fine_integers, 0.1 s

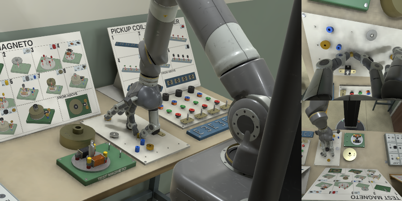R 589 -187 25, 7 1 -100, 99 9 7, 8, tips 0 -17 175, 30 118 162, 0 15 178, -30 118 162. Camera -412 871 778, 62 -68 -40, -70 -71 11
58924,-18695,2520,20931,22798,759,833,0,-1698,17545,3034,11813,16219,0,1465,17783,-3034,11796,16234

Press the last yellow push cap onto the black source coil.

58946,-18587,3388,20929,22795,760,0,0,-1539,17482,3034,11596,16360,0,1201,17629,-3034,11611,16363
